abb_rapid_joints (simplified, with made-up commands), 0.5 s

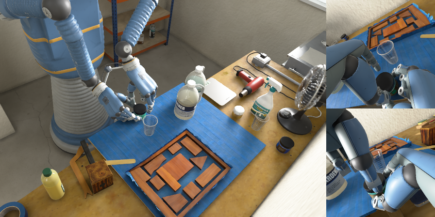R joints 115 -9 14 111 4 62 54, 740 -6 41, 45 67 -58, 85 -52 7, 38, tips 27 31 198, 26 117 200, 11 72 101, -19 69 90. L joints 114 9 53 93 72 60 -74, 750 9 100, 0 -2 -100, -97 -24 0, 52, tips 26 -21 198, 26 -128 200, 11 -70 119, -18 -64 106. Torso joints 331. Camera 1426 -611 1090, -43 52 -74, 68 72 11
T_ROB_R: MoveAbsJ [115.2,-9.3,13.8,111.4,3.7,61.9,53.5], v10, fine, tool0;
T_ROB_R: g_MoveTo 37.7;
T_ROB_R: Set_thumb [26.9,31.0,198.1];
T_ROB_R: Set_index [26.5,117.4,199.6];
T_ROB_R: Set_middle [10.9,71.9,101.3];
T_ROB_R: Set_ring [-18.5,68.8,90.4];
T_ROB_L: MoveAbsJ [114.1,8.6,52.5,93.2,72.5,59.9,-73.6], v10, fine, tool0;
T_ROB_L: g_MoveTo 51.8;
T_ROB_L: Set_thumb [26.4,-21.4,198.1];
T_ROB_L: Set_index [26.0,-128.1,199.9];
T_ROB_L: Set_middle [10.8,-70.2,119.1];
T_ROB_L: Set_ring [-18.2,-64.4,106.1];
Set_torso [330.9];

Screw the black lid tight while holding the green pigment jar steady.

T_ROB_R: MoveAbsJ [115.2,-9.3,13.8,111.4,3.7,62.0,53.5], v10, fine, tool0;
T_ROB_R: g_MoveTo 22.6;
T_ROB_R: Set_thumb [29.1,69.1,188.6];
T_ROB_R: Set_index [32.0,82.4,190.4];
T_ROB_R: Set_middle [10.9,71.5,102.0];
T_ROB_R: Set_ring [-18.5,68.1,90.8];
T_ROB_L: MoveAbsJ [106.3,-9.0,54.1,62.0,98.0,92.8,-42.8], v300, fine, tool0;
T_ROB_L: Set_thumb [26.4,-21.5,198.1];
T_ROB_L: Set_index [26.0,-127.8,199.9];
T_ROB_L: Set_middle [10.8,-70.1,119.7];
T_ROB_L: Set_ring [-18.3,-64.4,106.2];
